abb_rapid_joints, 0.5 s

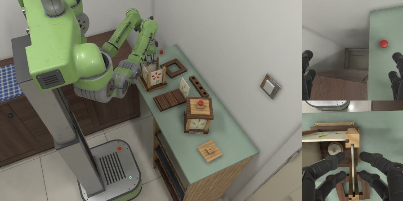R joints -49 42 8 54 134 130 91, 460 237 140, 0 2 -100, -1 100 2, 22, tips 18 -19 146, 18 19 146, -18 19 147, -18 -19 146. L joints 29 -5 36 86 28 -99 89, 546 467 162, 48 31 -82, 5 -95 -32, 126, tips 18 74 147, 18 -74 147, -18 -74 147, -18 74 147. Torso joints 829. Base. Camera 45 -779 1188, 23 56 -80, 92 -39 -1
T_ROB_R: MoveAbsJ [-48.6,42.3,8.2,54.0,133.6,130.0,90.9], vmax, fine, tool0;
T_ROB_R: g_MoveTo 22.0;
T_ROB_R: Set_thumb [18.4,-18.9,146.3];
T_ROB_R: Set_index [18.4,19.1,146.1];
T_ROB_R: Set_middle [-18.4,18.9,146.5];
T_ROB_R: Set_ring [-18.4,-18.8,146.1];
T_ROB_L: MoveAbsJ [29.0,-4.5,35.8,86.2,28.5,-99.4,89.0], vmax, fine, tool0;
T_ROB_L: g_MoveTo 126.1;
T_ROB_L: Set_thumb [18.4,74.0,146.6];
T_ROB_L: Set_index [18.4,-74.1,146.5];
T_ROB_L: Set_middle [-18.4,-74.1,146.5];
T_ROB_L: Set_ring [-18.4,74.1,146.5];
Set_torso [828.5];
Set_base [0.0,0.0,0.0];

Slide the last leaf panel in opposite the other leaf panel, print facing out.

T_ROB_R: MoveAbsJ [-46.3,39.9,16.8,55.4,122.1,145.4,83.8], vmax, fine, tool0;
T_ROB_R: Set_thumb [18.4,-18.8,146.3];
T_ROB_R: Set_index [18.4,19.2,146.2];
T_ROB_R: Set_middle [-18.4,18.7,146.8];
T_ROB_R: Set_ring [-18.4,-19.9,146.0];
T_ROB_L: MoveAbsJ [29.0,-4.5,35.8,86.2,28.4,-99.4,89.1], vmax, fine, tool0;
Set_base [0.1,0.1,0.0];
